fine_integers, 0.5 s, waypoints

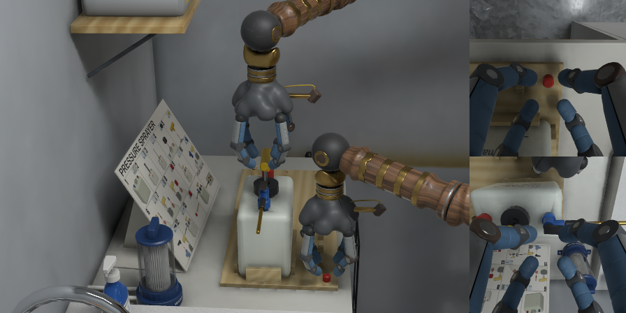R 556 360 315, 0 -1 -100, 36 93 -1, 46, tips 0 -33 179, 32 0 179, 0 33 178, -32 0 178. L 415 321 60, 0 0 -100, -94 33 0, 44, tips 0 32 179, 32 0 179, 0 -32 179, -32 0 179. Base. Camera -190 1672 1084, 47 -76 -45, -86 -52 -3
55598,36027,31510,5760,30849,-148,4580,0,-3266,17857,3233,6,17880,18,3274,17847,-3200,-17,17829,41456,32106,6018,18153,-25628,80,4425,0,3206,17905,3181,-10,17879,-29,-3179,17914,-3164,25,17876,0,0,0

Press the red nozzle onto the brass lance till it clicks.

55547,36075,31509,5756,30849,-157,4549,0,-3223,17869,3269,-28,17849,-5,3334,17843,-3305,-11,17810,41435,32114,5554,18179,-25667,105,4429,0,3192,17900,3186,-10,17875,-34,-3189,17911,-3180,44,17881,6,-3,-3
